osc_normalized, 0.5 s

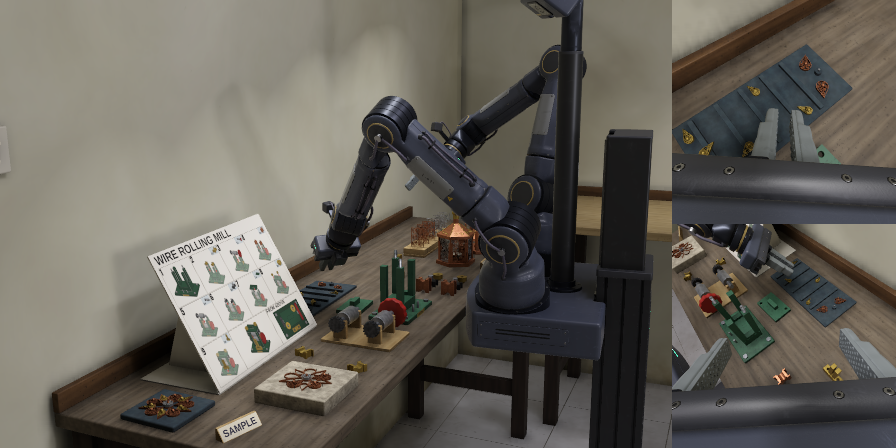R 364 -232 277, 45 65 -61, 78 -62 -9, 110. L 553 1 107, 48 -54 -69, -74 -67 0, 12. Camera -203 1873 670, 35 -91 -22, -93 -36 -2

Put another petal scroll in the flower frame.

[0.000, -0.001, 0.000, 0.000, 0.000, 0.000, -1.00, -0.060, -0.429, -0.149, 0.014, 0.001, -0.142, 0.79]
